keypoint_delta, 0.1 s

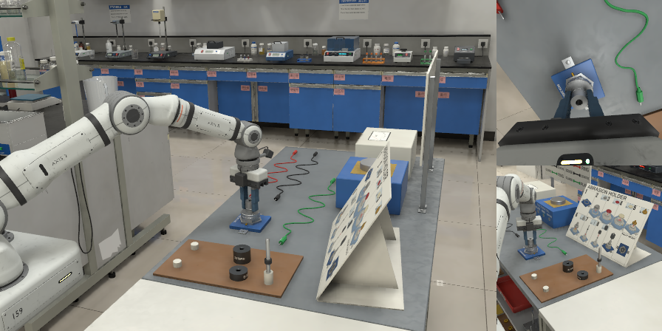R -16 616 1447, 1 100 0, 76 0 -64, 28. Base. Camera 677, -1 32 95, 100 4 0

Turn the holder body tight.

R499502500509501494495500506 B500500500
